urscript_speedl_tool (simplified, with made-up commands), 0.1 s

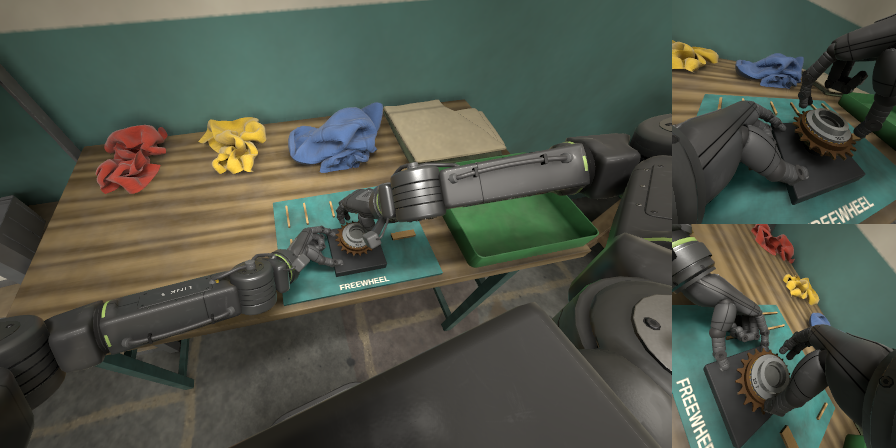R 40 477 331, 0 100 0, -66 0 76, 61, tips 7 -1 103, 20 72 105, 5 72 105, -8 33 56, -18 33 50. L -4 528 315, 80 57 17, 20 0 -98, 39, tips 15 -4 104, 14 -74 106, 5 -37 61, -8 -34 54, -18 -33 49. Base. Head -23 54. Camera 567, 0 81 58, 100 0 0

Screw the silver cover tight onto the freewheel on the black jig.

right: speedl(in_tool([0.003, -0.013, -0.002, 0.00, 0.00, 0.00]), a=5)
right: rq_move(79)
right: set_thumb([0.003, 0.025, 0.000])
right: set_index([0.000, 0.000, 0.000])
right: set_middle([0.000, 0.000, 0.000])
right: set_ring([0.000, 0.000, 0.000])
right: set_little([0.000, 0.000, 0.000])
left: speedl(in_tool([0.000, 0.000, 0.000, 0.00, 0.00, 0.00]), a=5)
left: rq_move(131)
left: set_thumb([0.000, 0.000, 0.000])
left: set_index([0.000, 0.000, 0.000])
left: set_middle([0.000, 0.000, 0.000])
left: set_ring([0.000, 0.000, 0.000])
left: set_little([0.000, 0.000, 0.000])
set_base([0.000, 0.000, 0.00])
set_head([0.00, 0.00])
